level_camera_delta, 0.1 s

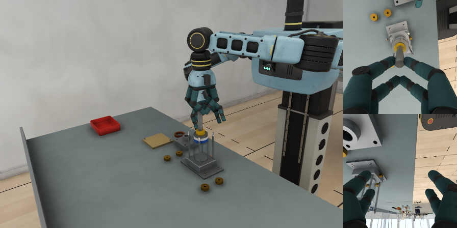R 130 425 954, 24 82 -52, 91 0 43, 93, tips 19 -55 131, 19 55 131, -19 55 131, -19 -54 131. L 82 300 780, 0 100 0, 95 0 31, 10, tips 18 12 131, 19 -14 131, -19 -5 128, -19 6 128. Base. Camera 530, -2 37 93, 100 6 0

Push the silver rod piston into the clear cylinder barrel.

R500500500500500500501t500500500i500500501m500500500r500500500 L501515500500500500490t500485494i500524488m500513493r500487493 B500500500
